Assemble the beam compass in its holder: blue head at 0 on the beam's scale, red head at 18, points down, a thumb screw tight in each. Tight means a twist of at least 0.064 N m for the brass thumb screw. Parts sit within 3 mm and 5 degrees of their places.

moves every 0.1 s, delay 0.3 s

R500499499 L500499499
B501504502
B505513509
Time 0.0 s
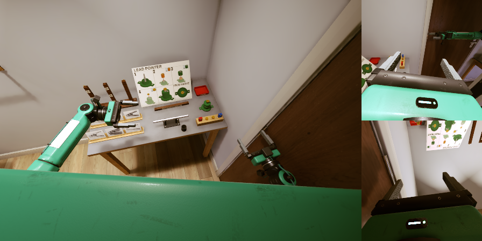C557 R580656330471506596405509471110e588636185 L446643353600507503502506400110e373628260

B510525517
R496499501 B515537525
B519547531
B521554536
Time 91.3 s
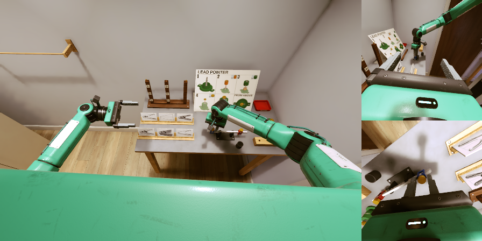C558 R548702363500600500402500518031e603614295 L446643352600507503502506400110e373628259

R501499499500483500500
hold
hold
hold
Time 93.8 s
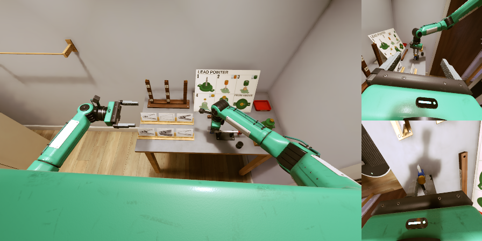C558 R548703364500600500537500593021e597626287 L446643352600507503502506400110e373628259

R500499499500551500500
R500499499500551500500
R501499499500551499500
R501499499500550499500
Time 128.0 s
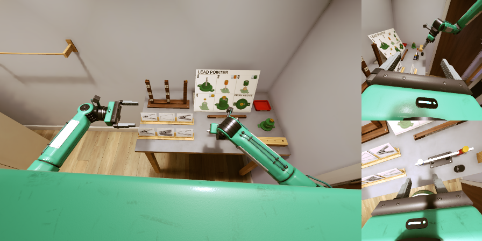C558 R547677347502590544599504488061e610635255 L446643352600507503502506400110e373628259

hold
hold
hold
hold
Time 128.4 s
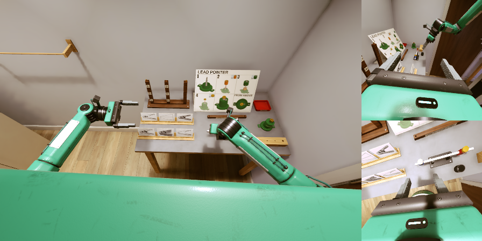C557 R547677347502590544599504488061e610635255 L446643352600507503502506400110e373628259

hold
hold
hold
hold
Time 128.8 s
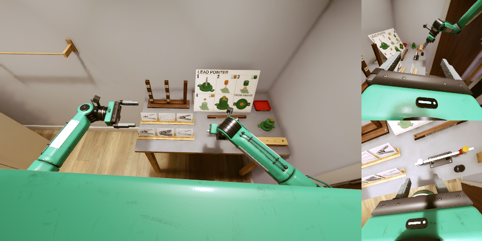C558 R547677347502590543599504488061e610635255 L446643352600507503502506400110e373628259

done
